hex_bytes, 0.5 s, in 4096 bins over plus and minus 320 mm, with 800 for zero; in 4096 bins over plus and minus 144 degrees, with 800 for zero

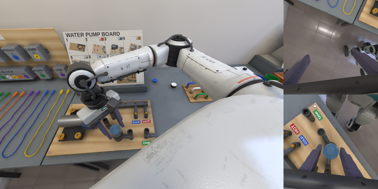R -110 416 165, 16 98 -14, -66 0 -75, 55. L -502 240 -104, 0 100 0, 83 0 56, 128. Base. Head -34 49. Camera 510, 0 76 66, 100 0 0

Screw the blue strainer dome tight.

80380080E829763653923800800800800800800000800800800800800
